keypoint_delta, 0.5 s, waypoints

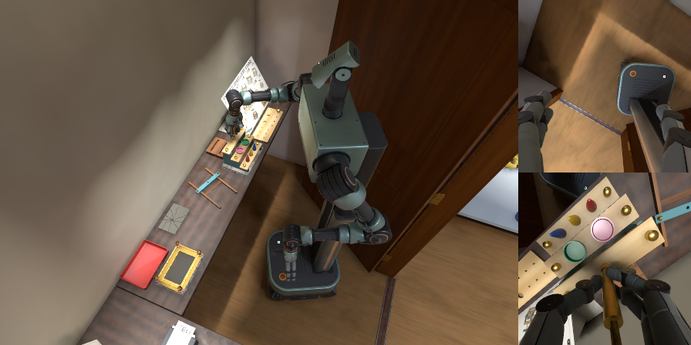R -117 1321 1215, -5 100 0, -86 -4 -52, 1, tips 0 -10 145, 12 9 146, -12 8 146. L 144 1440 547, 1 100 -9, -10 9 99, 126, tips 0 75 145, 12 -74 147, -12 -74 147. Base. Camera 1513, 1 81 59, 100 -1 0

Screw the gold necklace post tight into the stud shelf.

R498500490501500491509500532t500510495i500492497m500493497 B500500500
